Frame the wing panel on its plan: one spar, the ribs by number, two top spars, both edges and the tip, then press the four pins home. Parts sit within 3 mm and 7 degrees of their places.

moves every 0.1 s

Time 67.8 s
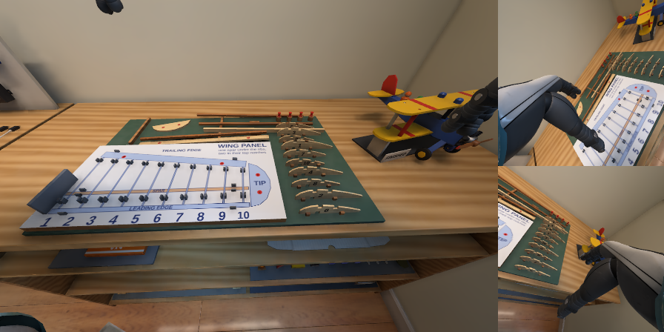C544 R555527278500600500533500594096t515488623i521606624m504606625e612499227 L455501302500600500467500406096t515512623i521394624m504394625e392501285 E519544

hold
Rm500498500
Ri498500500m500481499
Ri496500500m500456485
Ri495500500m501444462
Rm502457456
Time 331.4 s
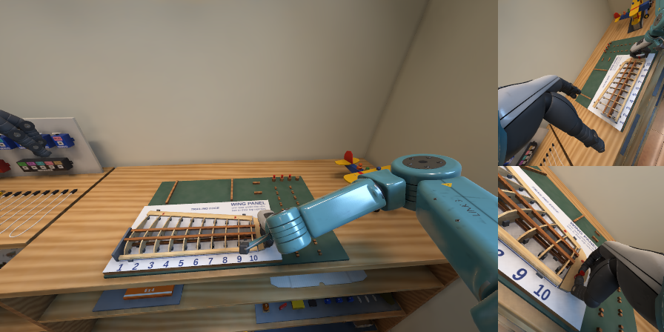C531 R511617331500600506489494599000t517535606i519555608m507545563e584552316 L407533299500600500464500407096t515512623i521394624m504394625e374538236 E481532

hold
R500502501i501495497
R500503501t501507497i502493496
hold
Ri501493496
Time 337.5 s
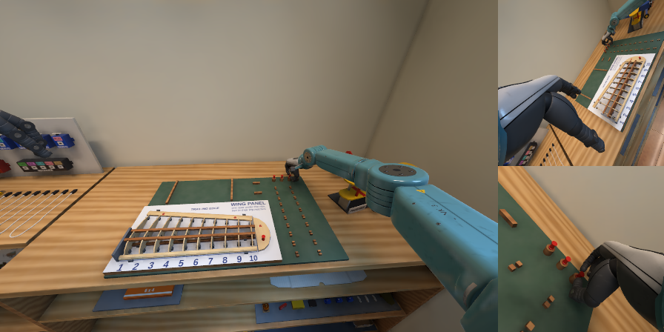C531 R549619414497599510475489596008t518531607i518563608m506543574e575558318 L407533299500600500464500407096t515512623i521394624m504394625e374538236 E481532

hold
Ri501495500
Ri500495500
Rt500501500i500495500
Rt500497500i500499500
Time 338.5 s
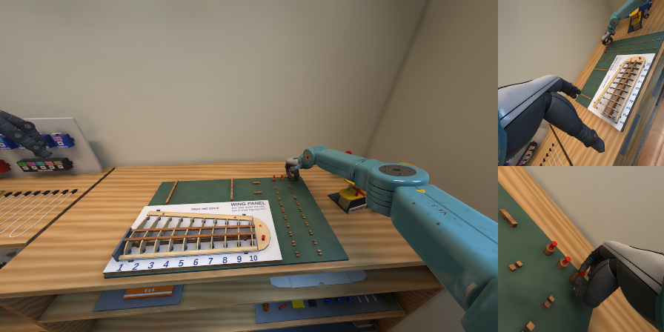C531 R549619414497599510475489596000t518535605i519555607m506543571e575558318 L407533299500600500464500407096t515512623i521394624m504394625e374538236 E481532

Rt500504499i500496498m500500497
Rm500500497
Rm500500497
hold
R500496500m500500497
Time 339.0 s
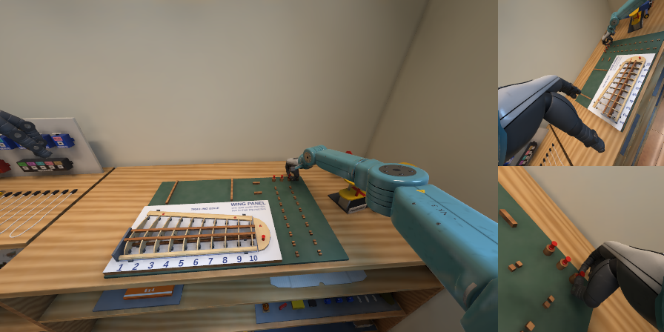C531 R549619414497599510475489596000t518535606i519555607m506544567e575558318 L407533299500600500464500407096t515512623i521394624m504394625e374538236 E481532

R500491500
R500486500
R499484498m500501498
R493483487500499500500
R485484474499498500500e530478491
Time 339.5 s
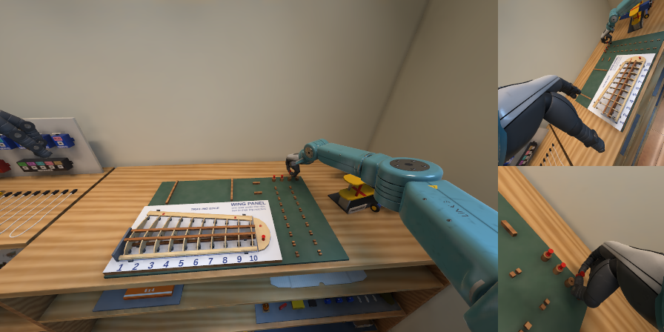C531 R547612412497599510475489596000t518535606i519555607m506544564e580554317 L407533299500600500464500407096t515512623i521394624m504394625e374538236 E481532

R478487460499497500500e533477489
R473490450499497500500e531481487
R470492446498496500500
R469493446498496500500
R469496446498496499500
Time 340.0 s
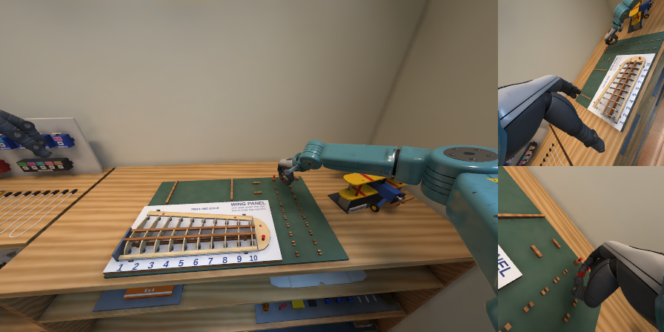C531 R533606386497600509469491595000t518535606i519555607m506544563e595545311 L407533299500600500464500407096t515512623i521394624m504394625e374538236 E481532

R469497447498496499500
R469497447498496500500
R469498446498496500500e500496500
R470500447498496499500e493496504
R471502449498496499500e490498506
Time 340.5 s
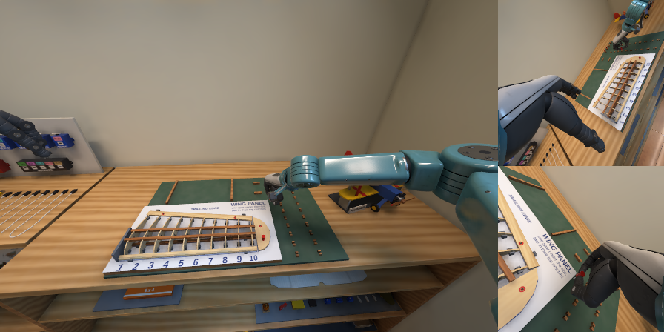C531 R517605358498600507463493593000t518535606i519555607m506544563e596543310 L407533299500600500464500407096t515512623i521394624m504394625e374538236 E481532

R476506457498497500500
R482510468499498500500
R490515482499498500500
R496516494
R500511500
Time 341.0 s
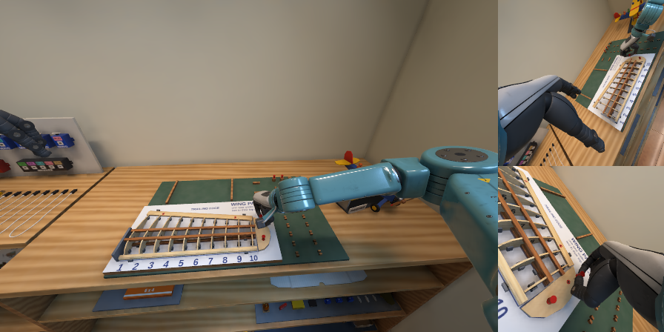C531 R509611343498600505459495591000t518535606i519555607m506544563e592546312 L407533299500600500464500407096t515512623i521394624m504394625e374538236 E481532

hold
hold
R500500500
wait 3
R500504499
R500508499
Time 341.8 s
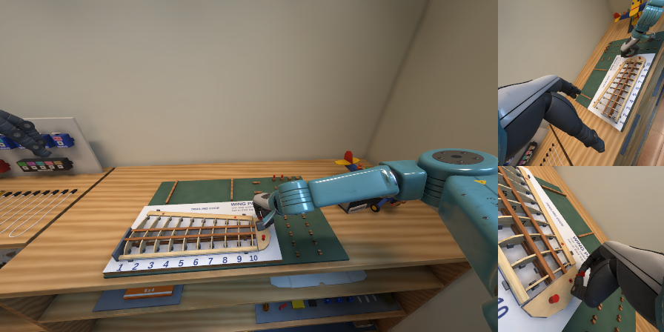C531 R509613343498600505459495591000t518535606i519555607m506544563e592547312 L407533299500600500464500407096t515512623i521394624m504394625e374538236 E481532

R500508499500501500500
R500505500
R501504500
R501504500
hold
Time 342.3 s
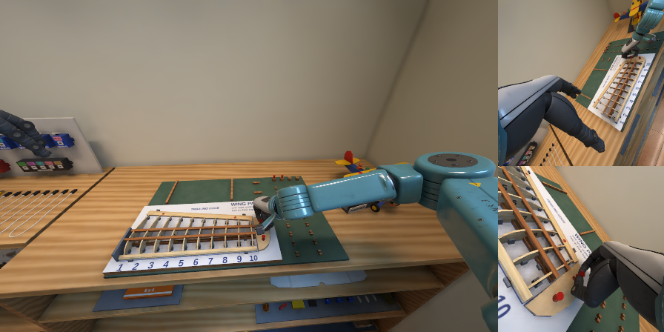C531 R510615343498600505460495591000t518535606i519555607m506544563e592549313 L407533299500600500464500407096t515512623i521394624m504394625e374538236 E481532

hold
hold
R501500500t501506497i501494497
R502500500t501507497i501493497
R502500499
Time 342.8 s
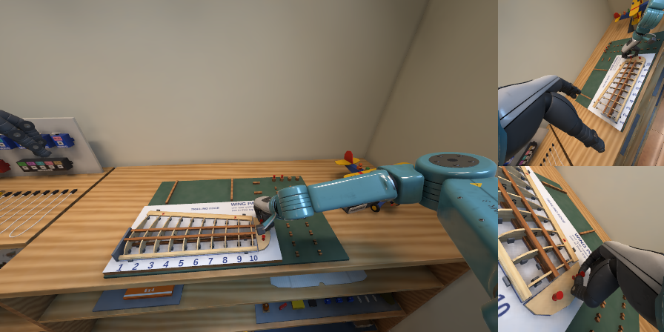C531 R510615343498600505460495591000t518535606i519555608m506544563e592549312 L407533299500600500464500407096t515512623i521394624m504394625e374538236 E481532

hold
hold
hold
hold
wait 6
R499501501501499500500
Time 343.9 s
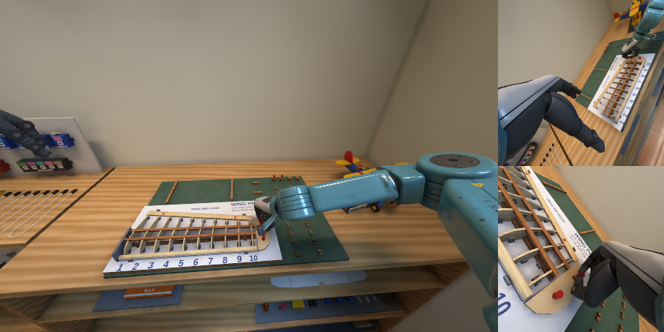C531 R510615343498600505460495591000t518535606i519555608m506544563e592549312 L407533299500600500464500407096t515512623i521394624m504394625e374538236 E481532

R499502501
R500504500
R500504500
R500505500
R500504500
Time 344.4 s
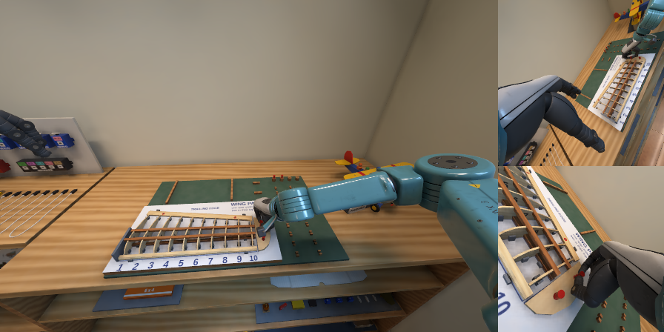C531 R510617343498600506459494591000t518535606i519555608m506544563e592550312 L407533299500600500464500407096t515512623i521394624m504394625e374538236 E481532

R500503500
hold
hold
R500506500t501511495i502490494
R500508500t502513493i503488492e498501501
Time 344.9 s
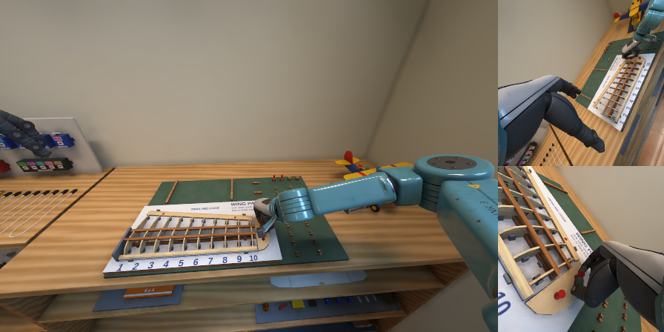C531 R510617343497600506459494591000t517535606i519555608m506544563e592550313 L407533299500600500464500407096t515512623i521394624m504394625e374538236 E481532

R500510500e498501501
R500509500
hold
R500508500
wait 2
R500505500t501507497i501494497
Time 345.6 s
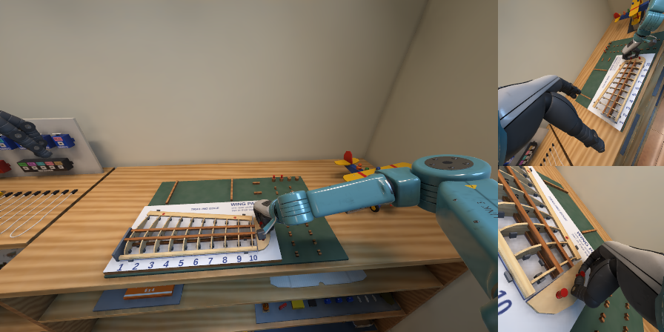C531 R510619344497600506459493591000t517535606i519555607m506544563e591550313 L407533299500600500464500407096t515512623i521394624m504394625e374538236 E481532

R500502500t500500501i500499500
R500501500t500499500i500501500
Rt500498500i500502500
Rt500497500i500503500
Rt500496502i499503500
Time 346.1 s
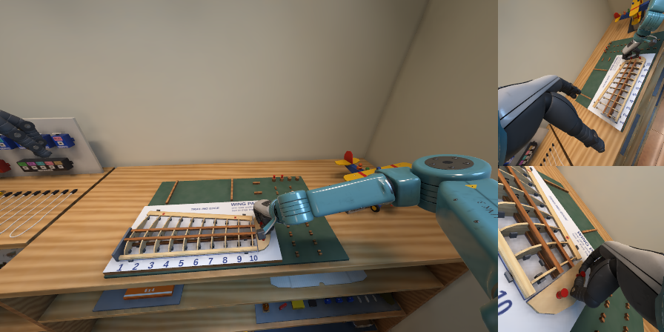C531 R510619343498600506459494591003t517533605i519557607m506544563e592550313 L407533299500600500464500407096t515512623i521394624m504394625e374538236 E481532

Rt500495501i499503500
Rt500495501
R500500500t500495500i500503500m500500501
R500492500t500495501i499504500m500499505
R501482503m500498507
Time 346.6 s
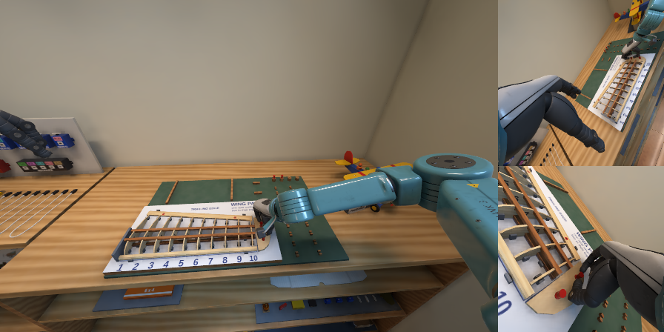C531 R510616343498600506459494591011t517527606i518562607m506544566e592550312 L407533299500600500464500407096t515512623i521394624m504394625e374538236 E481532

R506479515501503500500t500501500m500499507
R512483529501507500500t500504500m500500506
R518488544500510500500m500501504e502492499
R522491554501511501500m500500502e500493500
R524494558501512501500m500500502
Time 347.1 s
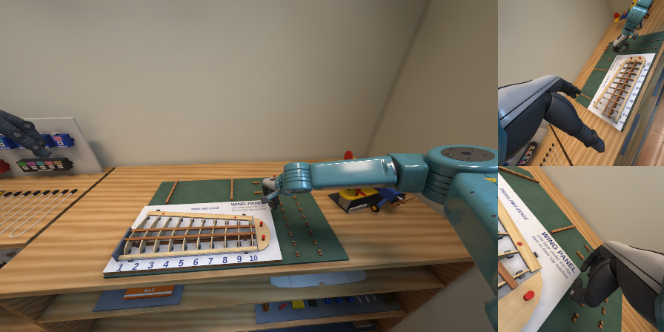C531 R519609364498600507473493596008t517530606i518563607m506543573e593545312 L407533299500600500464500407096t515512623i521394624m504394625e374538236 E481532

R524496558501513500500m500500501
R524497558502513500500
R524499558502513500500
R524501558502513500500e477502510
R523502556502512500500
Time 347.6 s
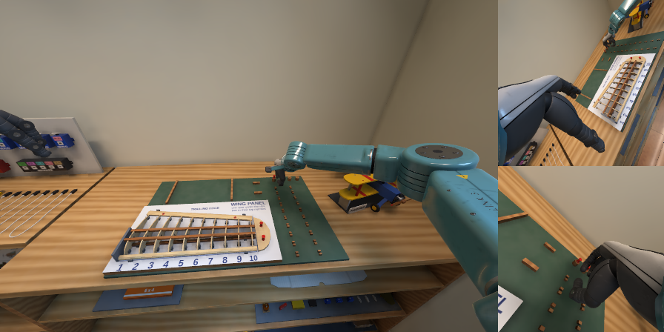C531 R531608395499600509497491600008t517530606i518563607m506543574e585546315 L407533298500600500464500407096t515512623i521394624m504394625e374538236 E481532

R520502549502510500500
R516505539502509499500
R511507530502507499500
R508510522501505500500
R504510512
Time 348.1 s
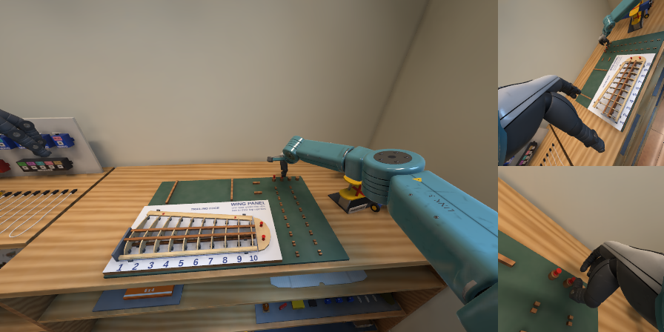C531 R539611412501600510510490599008t517530606i518563607m506543574e571551320 L407533298500600500464500407096t515512623i521394624m504394625e374538236 E481532

R501508504
hold
hold
hold
hold
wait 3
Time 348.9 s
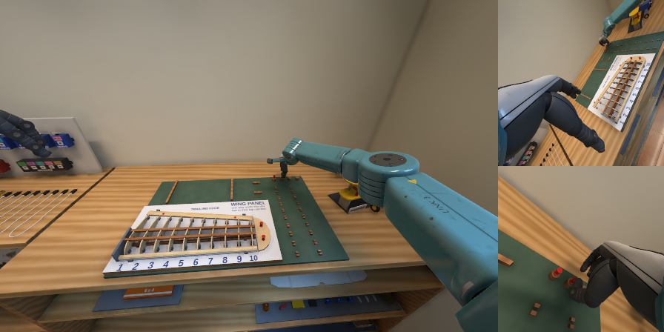C531 R539613413501599511510489599008t517530606i518563607m506543574e569553320 L407533298500600500464500407096t515512623i521394624m504394625e374538236 E481532

R502509500
R503516500
R502516500
R501511500
R500506500
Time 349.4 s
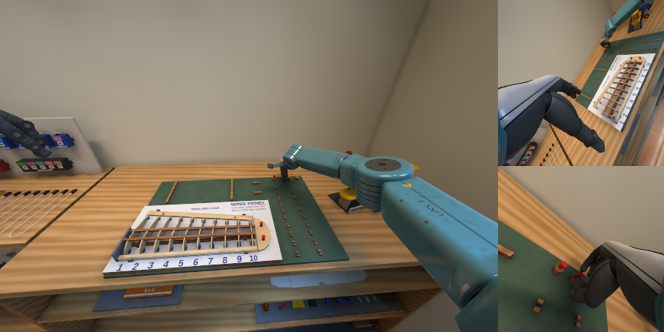C531 R540618413501599510510489599008t517530606i518563607m506543574e568556320 L407533298500600500464500407096t515512623i521394624m504394625e374538236 E481532

hold
hold
hold
Rt500505500i500495500
hold
hold
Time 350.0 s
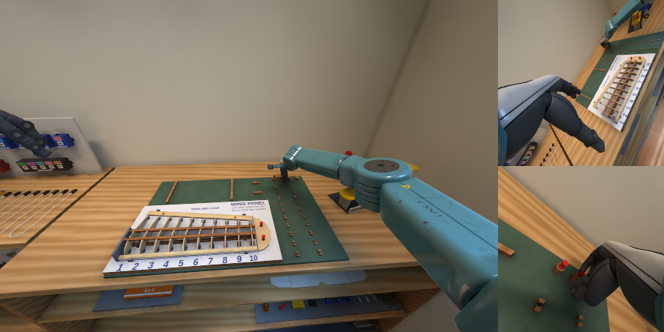C531 R540619413501599511510489599002t517534606i518560608m506543574e568556320 L407533298500600500464500407096t515512623i521394624m504394625e374538236 E481532

Ri501495500
Ri500495500
Rt500501500
Rt500498500i500499500
Rt501501499i501499499m500500499
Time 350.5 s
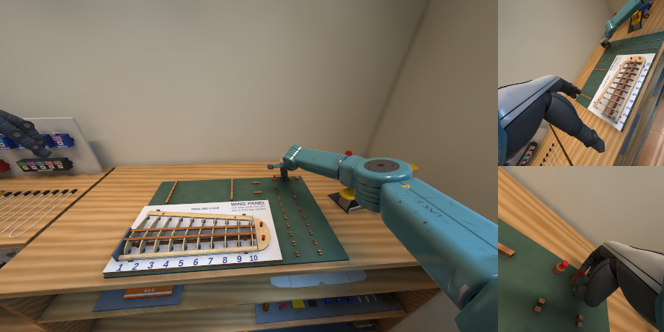C531 R540619413501599511510489599000t517534607i519556608m506543574e568556320 L407533298500600500464500407096t515512623i521394624m504394625e374538236 E481532

Rt501503498i501497498m500500497
hold
Rt500504498i500496498m500500497
Rm500500497
Rm500500497
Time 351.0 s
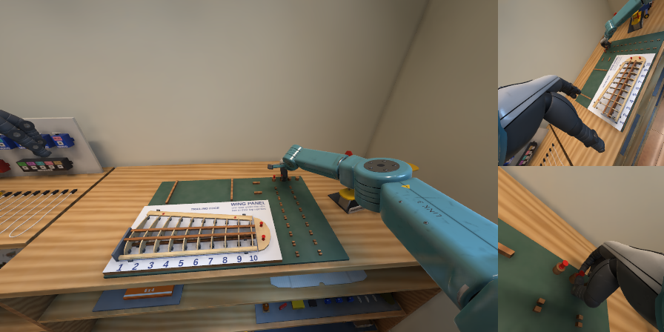C531 R540619413501599511510489599000t517535606i519555607m506543570e568556320 L407533298500600500464500407096t515512623i521394624m504394625e374538236 E481532

Rm500500497
Rm500500497
R500498500
R500493500m500500497
R500488500
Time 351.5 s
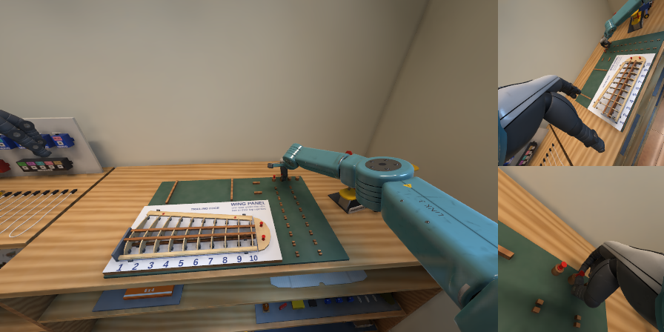C531 R540617413501599511510489599000t517535606i519555607m507543565e568555320 L407533298500600500464500407096t515512623i521394624m504394625e374538236 E481532

R500485500
R495484494500501500500m500501498e507486500
R486484483500502500500
R475485470499502500500
R467488461498503500500
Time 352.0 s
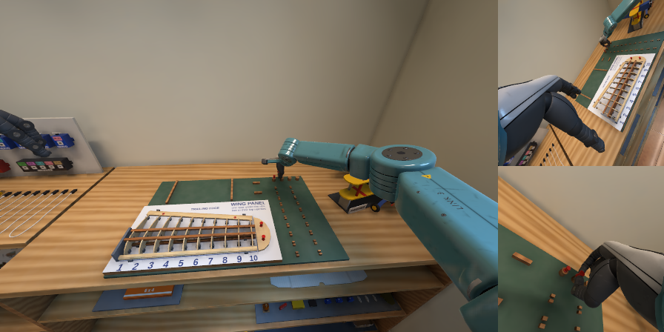C531 R532609404501599510513490599000t517535606i519555607m507544563e574549319 L407533298500600500464500407096t515512623i521394624m504394625e374538236 E481532

R462491456498504500500
R460493454499504500500e497488500
R460494453499504500500e490489502
R461496453498504500500e485493503
R460497453497504500500e481496503
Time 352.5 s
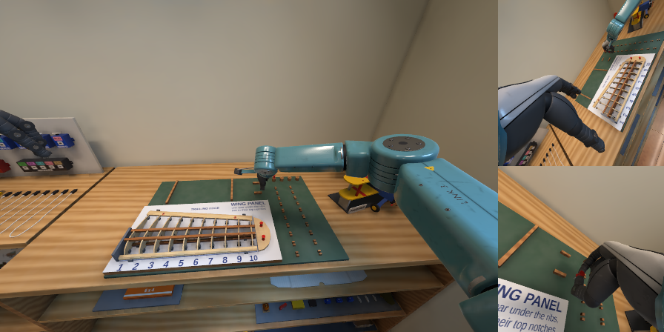C531 R511606379501600508520491598000t517535606i519555607m507544563e572543319 L407533299500600500464500407096t515512623i521394624m504394625e374538236 E481532

R459498453498504500500e475497504
R460500453498503500500e473497503
R461502454498503500500
R465503460498503500500
R472508467498503500500
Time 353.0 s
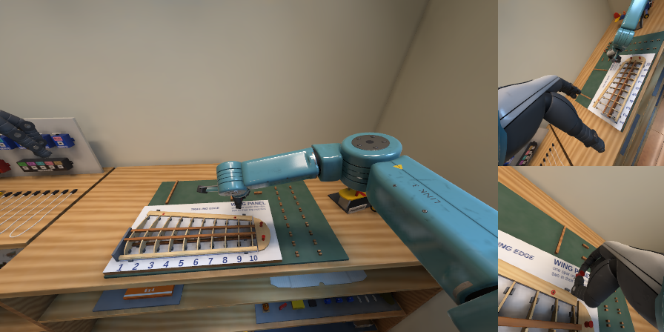C531 R491606356502600506526494596000t517535606i519555607m507544563e557543321 L407533299500600500464500407096t515512623i521394624m504394625e374538236 E481532

R482513478
R492517490
R499514498
R500507501
hold
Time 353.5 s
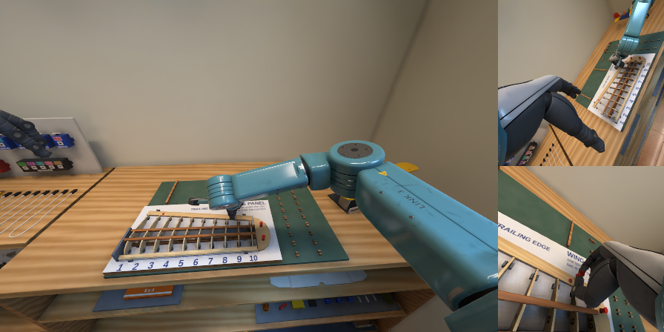C531 R488612352502600505527495596000t517535606i519555607m507544563e551547321 L407533299500600500464500407096t515512623i521394624m504394625e374538236 E481532

R500500500
hold
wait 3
R501504500501501500500e498498500
R501507500
R500507500
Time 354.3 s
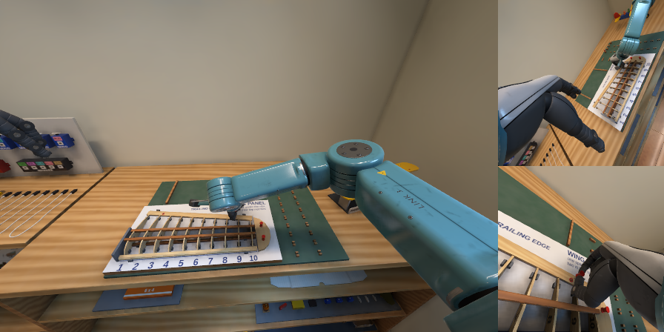C531 R489614352502600506528494596000t517535606i519555607m507544563e551547321 L407533299500600500464500407096t515512623i521394624m504394625e374538236 E481532

R500505500
R500504500
R500503500
R500502500
hold
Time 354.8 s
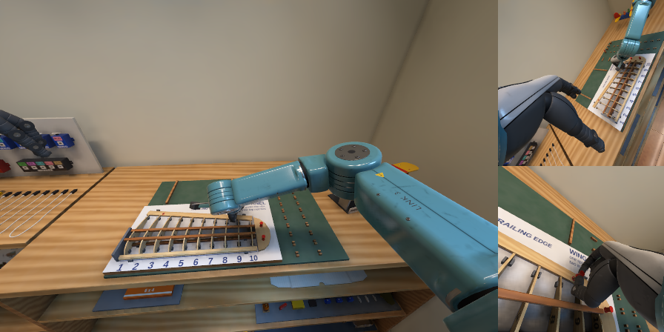C531 R488616352502600506528494596000t517535606i519555607m507544563e551548321 L407533299500600500464500407096t515512623i521394624m504394625e374538236 E481532

hold
R500501499
hold
R499501499
hold
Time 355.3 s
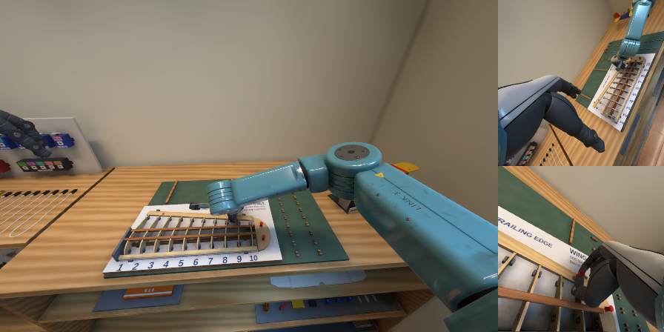C531 R488616351502600506528494596000t517535606i519555607m507544563e551548321 L407533299500600500464500407096t515512623i521394624m504394625e374538236 E481532

hold
hold
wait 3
R500501500501500501500t501506498i501494497m500501500
R500503500i501493497
R501505499t501507497
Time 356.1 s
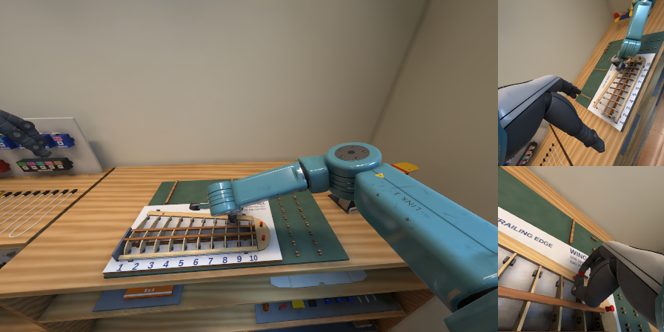C531 R488616351501600507528493596000t517535606i519555607m507545563e551549321 L407533299500600500464500407096t515512623i521394624m504394625e374538236 E481532

R500506500
R500504500
hold
hold
R500505500t502508496i502492495
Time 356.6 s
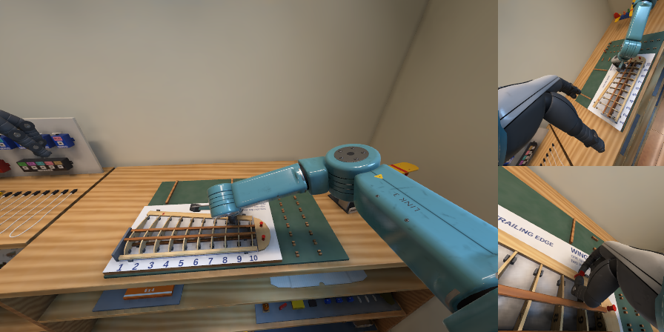C531 R488617351501600507528493596000t517535606i519555608m507545563e551549321 L407533299500600500464500407096t515512623i521394624m504394625e374538236 E481532

R500508500t502512494i503489493
R501510500i503488493
R501511500
hold
R500507500
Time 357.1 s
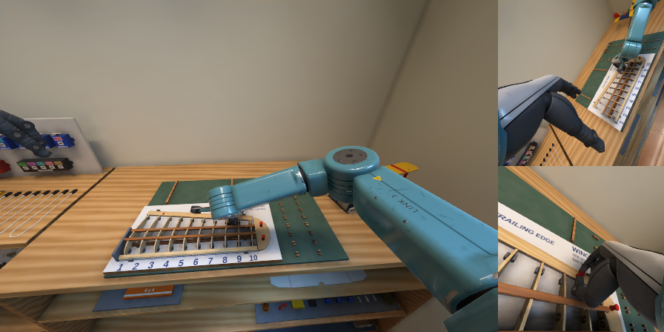C531 R488619352500600507528493596000t517535606i519555607m507545563e551551321 L407533299500600500464500407096t515512623i521394624m504394625e374538236 E481532

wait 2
R500505500t501506497i501494497
R500503500t500499500i500499500
Ri500501500
R500502500t500498500i500502500
Rt500497501i499503500
Rt500496502i499504501
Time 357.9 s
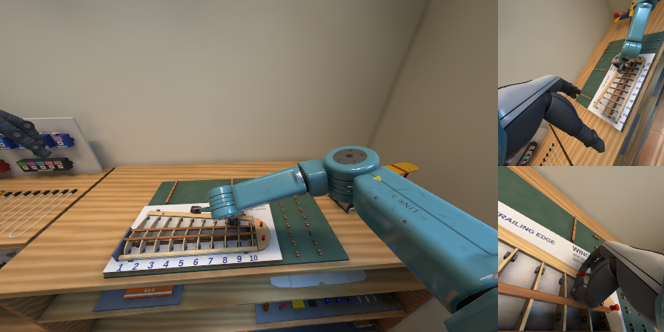C531 R488619351501600507528493596003t517534605i519557607m507545563e551551321 L407533299500600500464500407096t515512623i521394624m504394625e374538236 E481532

Rt500495501i499505501
R500499500t500495501i499503500
R500485500t500495501
R500470499
R500462499t500499500i500501500m500500501e503477500
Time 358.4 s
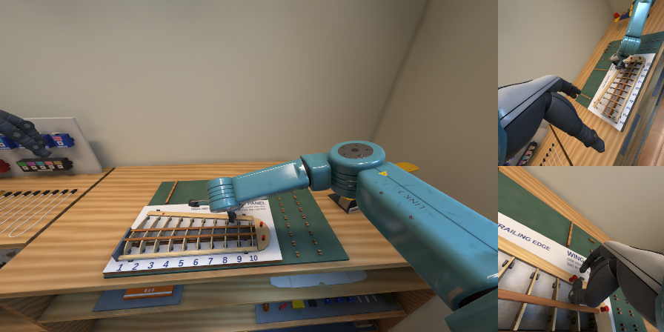C531 R488611351501600507528493596010t517528606i518561607m507545563e552548321 L407533299500600500464500407096t515512623i521394624m504394625e374538236 E481532

R500464500t500503500i500502500m500499505
R500477501m500500506
Rm500500506
Rm500500506
hold
